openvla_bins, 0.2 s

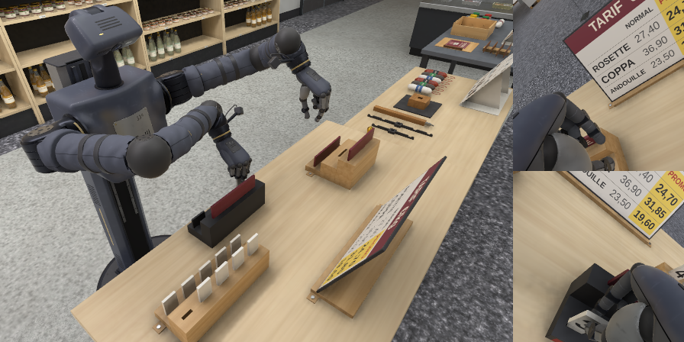R -51 20 1082, -2 78 62, 74 43 -52, 0, tips 15 38 125, 16 56 126, 6 44 66, -10 41 59, -22 40 54. L 166 -162 1017, 0 80 60, -83 -33 45, 8, tips 15 -31 125, 16 -63 126, 7 -44 74, -10 -40 66, -21 -39 59. Camera 758, 0 -80 -61

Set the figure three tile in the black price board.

128 132 132 128 128 128 0 129 128 128 128 128 128 128 128 128 128 128 128 128 128 128 128 128 128 128 128 128 21 128 128 128 128 128 128 128 128 128 128 128 128 128 128 128
